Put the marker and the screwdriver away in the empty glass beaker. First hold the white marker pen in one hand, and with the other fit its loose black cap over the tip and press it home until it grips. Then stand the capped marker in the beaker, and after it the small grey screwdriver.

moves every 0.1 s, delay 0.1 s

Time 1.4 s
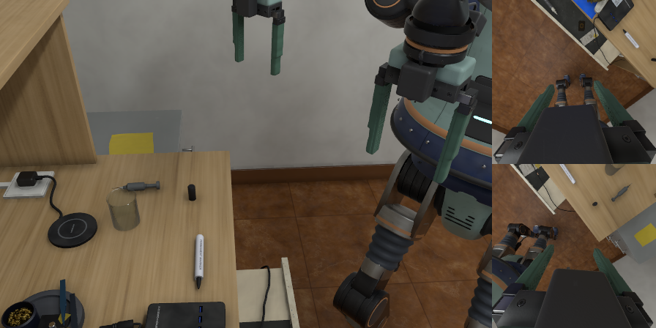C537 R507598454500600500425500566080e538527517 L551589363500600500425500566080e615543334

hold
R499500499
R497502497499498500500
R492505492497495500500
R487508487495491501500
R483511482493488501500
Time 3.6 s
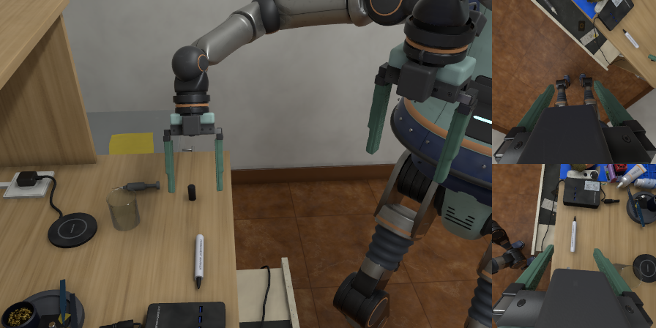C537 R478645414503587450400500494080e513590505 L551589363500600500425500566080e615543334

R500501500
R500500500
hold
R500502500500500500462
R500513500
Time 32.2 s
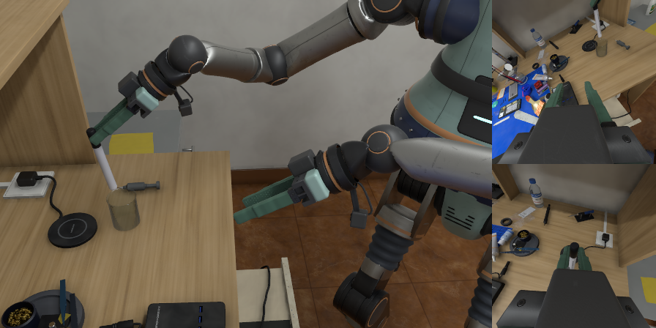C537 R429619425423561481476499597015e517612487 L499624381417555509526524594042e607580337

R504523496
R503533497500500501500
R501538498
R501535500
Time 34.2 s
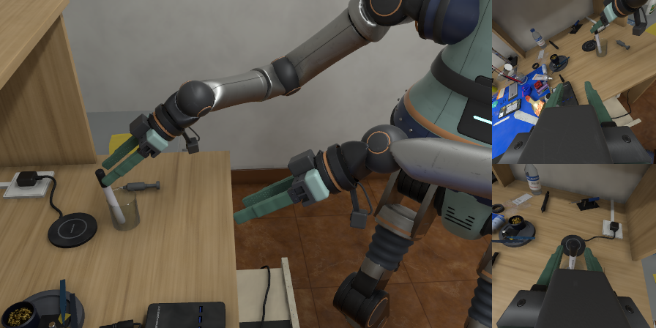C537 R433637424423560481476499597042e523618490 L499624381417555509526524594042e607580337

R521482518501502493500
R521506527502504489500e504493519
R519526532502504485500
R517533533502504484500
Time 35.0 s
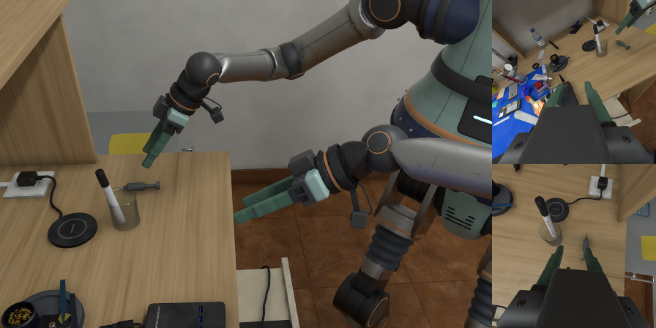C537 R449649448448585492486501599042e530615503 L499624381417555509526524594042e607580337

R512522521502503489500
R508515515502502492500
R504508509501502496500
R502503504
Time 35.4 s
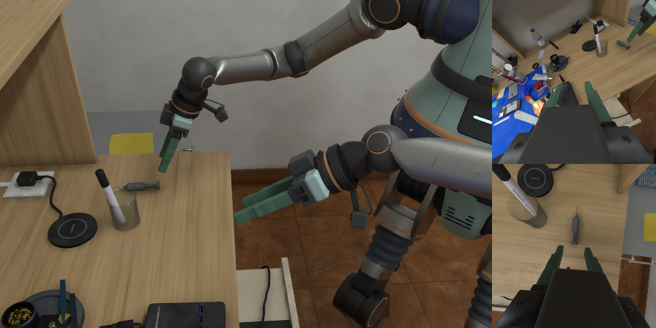C537 R454658456461592496490500600042e531615504 L499624381417555509526524594042e607580337

hold
hold
hold
R497509498
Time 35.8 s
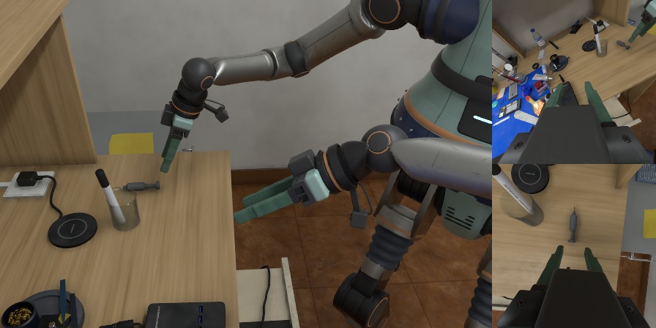C537 R454659457461592496491500600042e531616504 L499624381417555509526524594042e607580337

R495519496
R493524496
R493523497
R495519498
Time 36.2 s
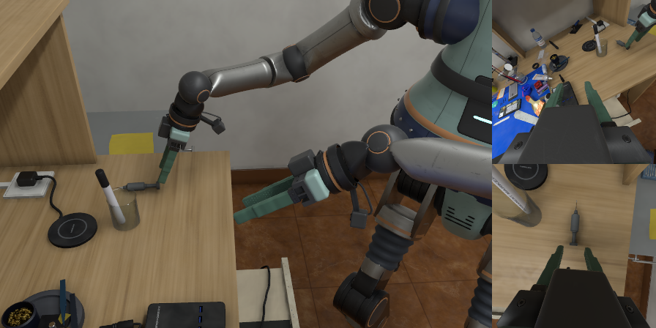C537 R451668455461592496491500600042e531618501 L499624381417555508526524594042e607580337

R497515499
R497511500
R498508500
hold
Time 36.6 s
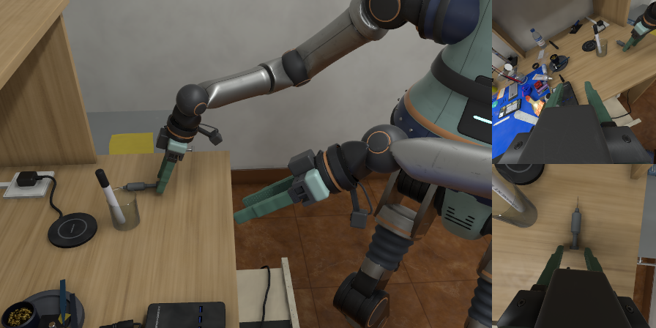C537 R450673455461592496491500600042e531619499 L499624381417555509526524594042e607580337

R500501500
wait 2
R500500500500499500460
R500500500500499500460
R500500500500500500462
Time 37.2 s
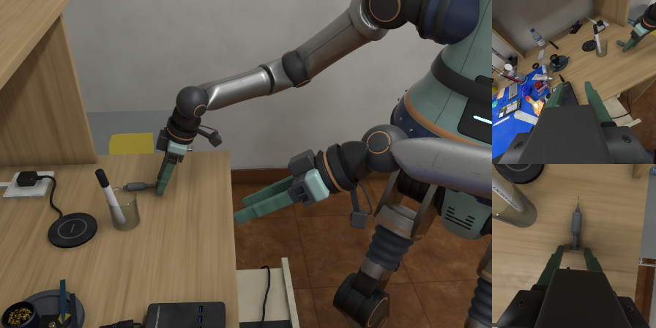C537 R450673455461592496490500599033e531619499 L499624381417555509526524594042e607580337

hold
R500500500
hold
R500492500
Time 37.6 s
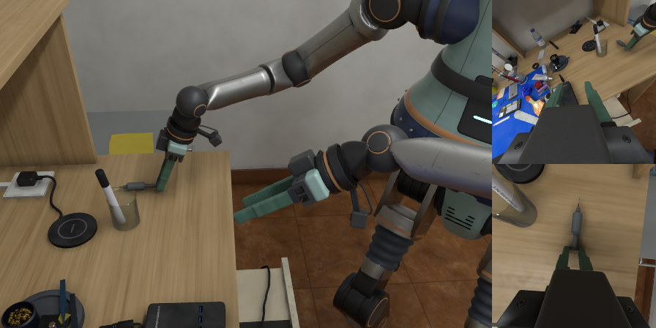C537 R450673455461592496490500600018e531619499 L499624381417555509526524594042e607580337

R500479500
R500466498498502498500
R500455496495505495500
R500456494492508493500
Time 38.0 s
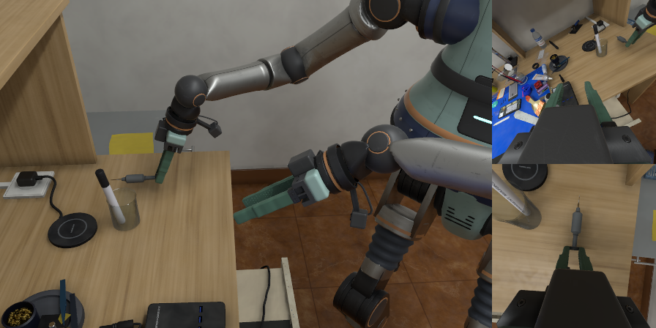C537 R450663454463593495492503600018e528616500 L499624381417555509526524594042e607580337

R500465492490509491500
R501476491489510489500
R501482491489511489500
R502486492489511490500
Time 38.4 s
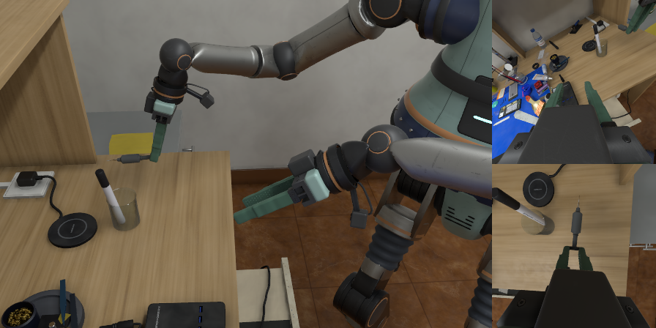C537 R450649451475596485508518598018e522613496 L499624381417555508526524594042e607580337

R502489492489511490500
R501491491489511490500
R501492490489511490500
R501492491489511490500
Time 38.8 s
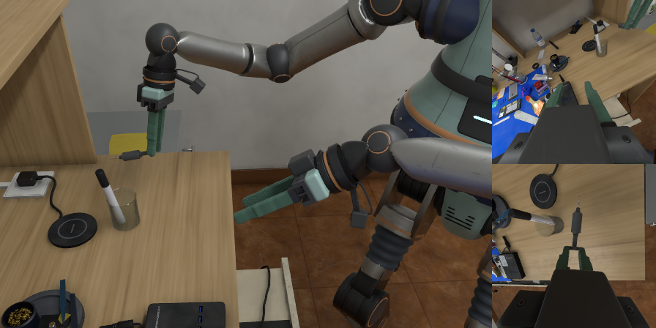C537 R451644448486595472528531591018e520613491 L499624381417555508526524594042e607580337

R501491491489511489500
R500490491489511490500e495497494
R500491491489510490500e496494500
R500490492489511490500e496494502
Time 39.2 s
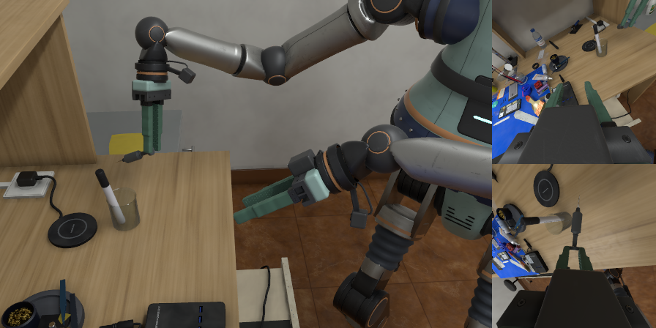C537 R451640444496590457548539579018e517612489 L499624381417555509526524594042e607580337

R500490492489511490500e497498498
R500490491488511490500e498499498
R500491491489511490500e499498502
R500490492489511490500e499499501
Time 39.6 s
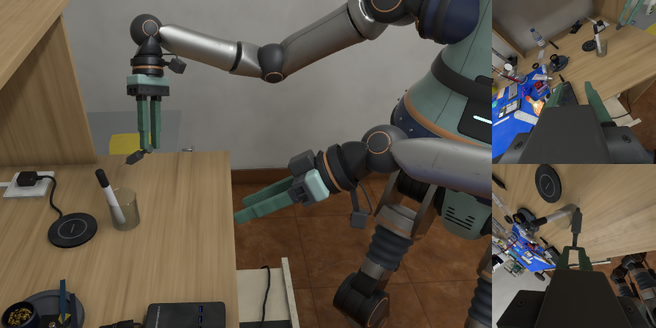C537 R451635440501582442566543562018e516610489 L499624381417555509526524594042e607580337

R500490491489511489500
R499489491488511490500
R499490491489510490500
R499490492489510490500
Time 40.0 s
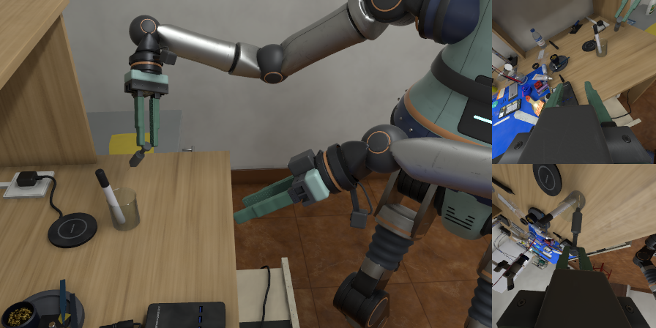C537 R451631436502570429581540542018e517612486 L499624381417555509526524594042e607580337

R499490492489511490500
R499490492489511490500
R498490491489511489500
R497490492489511489500
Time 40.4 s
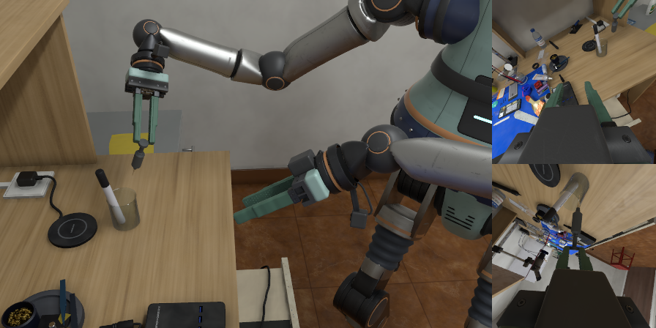C537 R450626433500556417592532522018e519615483 L499624381417555509526524594042e607580337

R497490492489510490500
R493493491490510491500
R487497489491509491500
R485501489493506493500
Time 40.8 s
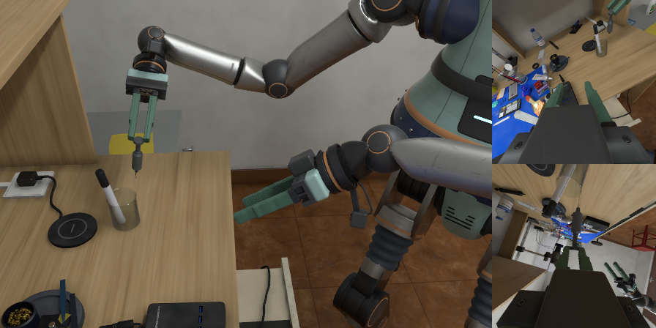C537 R448623429494543410598519503018e519617479 L499624381417555509526524594042e607580337

R485505492497503497500
R489505496
hold
hold
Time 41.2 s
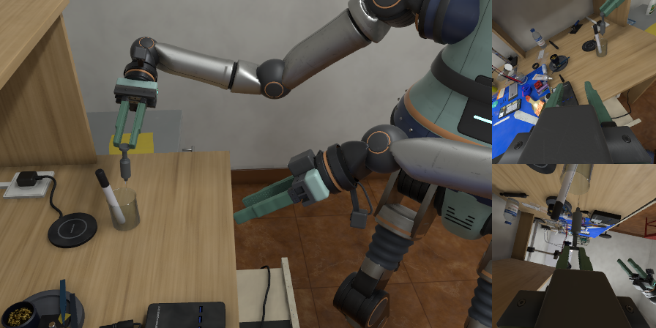C537 R442624426493539408599514498018e517615477 L499624381417555508526524594042e607580337

R500500500
hold
R500506499
R499517498501500501500
R499529498501501501500
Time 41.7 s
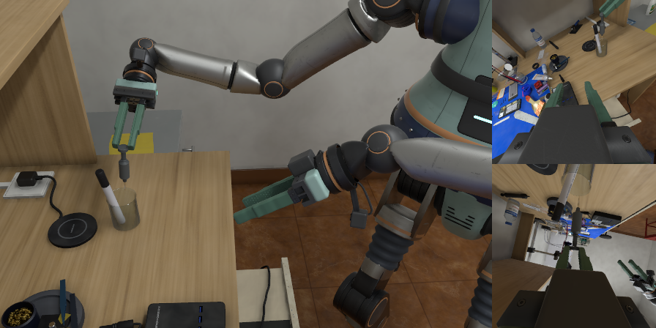C537 R442626426492539408599515498018e517616477 L499624381417555509526524594042e607580337

R499537499501501501500
R500537500
R501531500
R500522500
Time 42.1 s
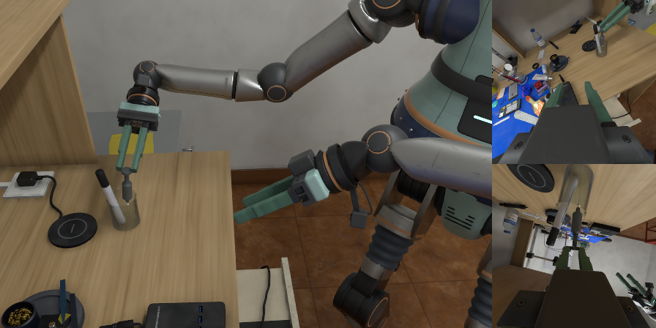C537 R442641425491540409599516498018e518617476 L499624381417555509526524594042e607580337

R500514500
R500507501
hold
hold
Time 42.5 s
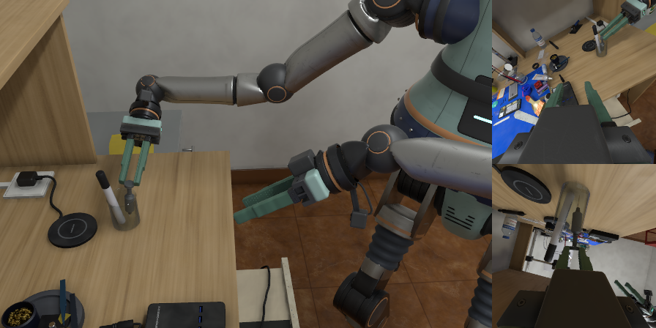C537 R442646425491540409599517497018e518617476 L499624381417555509526524594042e607580337

hold
hold
R500502500501500500516
hold
hold
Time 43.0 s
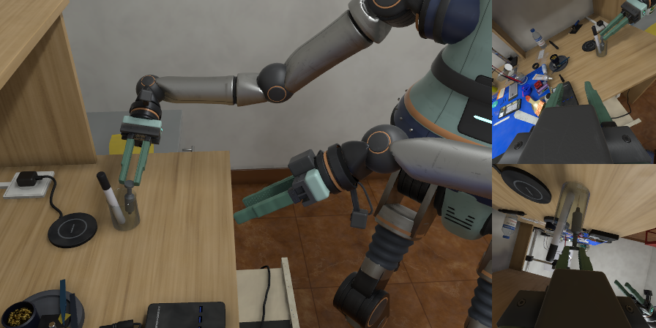C537 R442647425491540409599517497023e518617476 L499624381417555509526524594042e607580337

hold
hold
hold
R500496505
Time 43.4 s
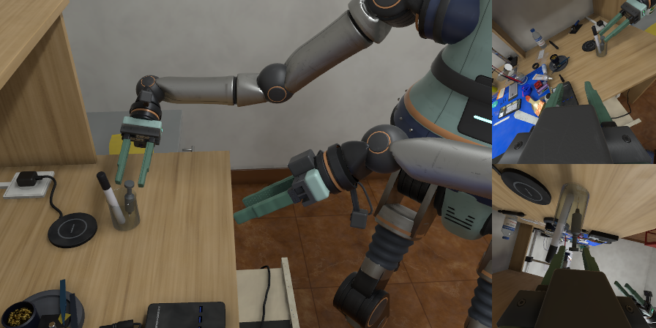C537 R442647425491540409599517497034e518617476 L499624381417555509526524594042e607580337

R501491513
R502484521
R502476525
R502470525
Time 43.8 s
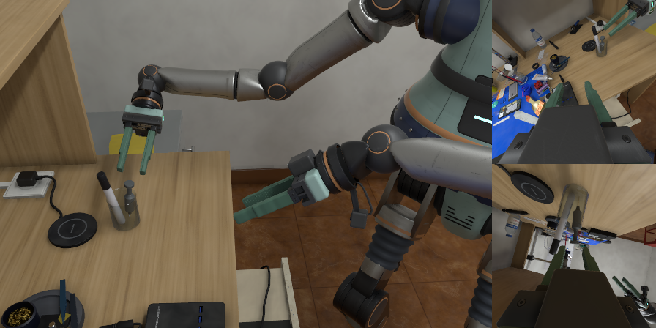C537 R442640433491541409599517497034e519617480 L499624381417555509526524594042e607580337

R502467523
R501469520
R501474516499499499500
R501482510
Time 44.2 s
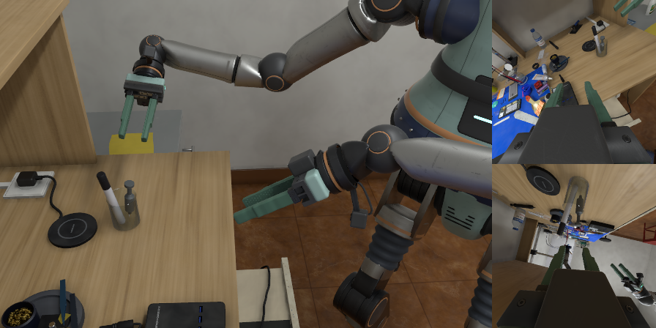C537 R443627443491540409599516498034e518614486 L499624381417555509526524594042e607580337

R500492504
R500498501
hold
hold
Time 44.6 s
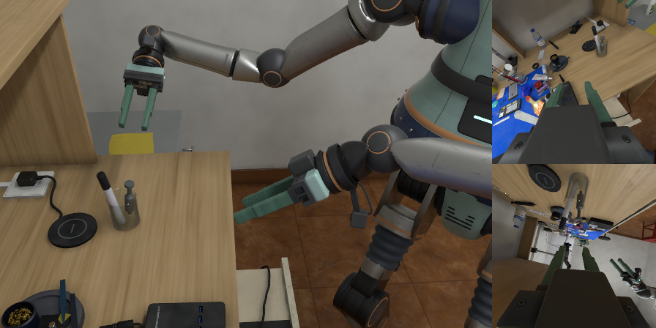C537 R443625444492540409599516498034e518613486 L499624381417555509526524594042e607580337

hold
hold
hold
hold
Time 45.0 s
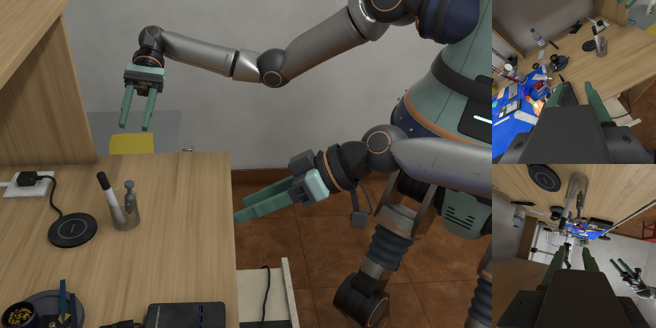C537 R443625444492540409599516498034e518613486 L499624381417555509526524594042e607580337

hold
hold
hold
hold
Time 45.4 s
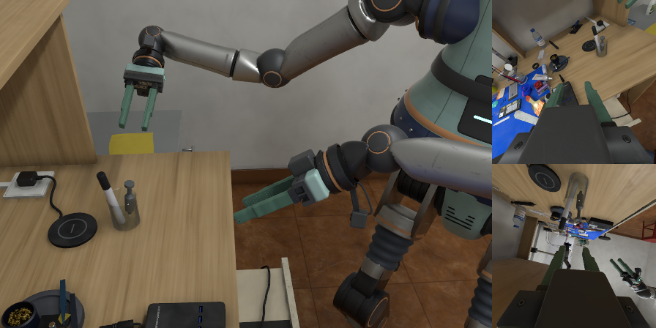C537 R443625444492540409599516498034e518613486 L499624381417555509526524594042e607580337

done
